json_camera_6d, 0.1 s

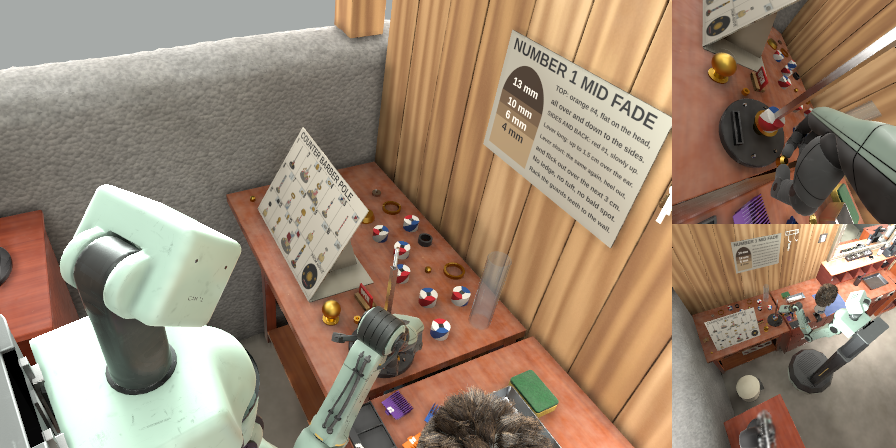R 140 305 1221, 14 81 58, 36 -58 73, 5, tips 22 38 128, 24 70 131, 8 54 78, -13 51 69. Base. Camera 1836, 5 -77 -64
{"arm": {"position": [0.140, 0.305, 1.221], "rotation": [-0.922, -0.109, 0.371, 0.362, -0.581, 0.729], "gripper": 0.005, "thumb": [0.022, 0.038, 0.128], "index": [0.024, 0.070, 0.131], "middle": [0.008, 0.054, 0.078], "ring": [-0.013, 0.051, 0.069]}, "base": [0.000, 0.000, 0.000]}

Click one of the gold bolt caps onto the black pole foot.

{"arm": {"position": [0.162, 0.292, 1.255], "rotation": [-0.875, -0.165, 0.455, 0.465, -0.546, 0.697], "gripper": 0.000, "thumb": [0.022, 0.041, 0.127], "index": [0.025, 0.067, 0.129], "middle": [0.008, 0.053, 0.079], "ring": [-0.013, 0.050, 0.069]}, "base": [0.000, 0.000, 0.000]}
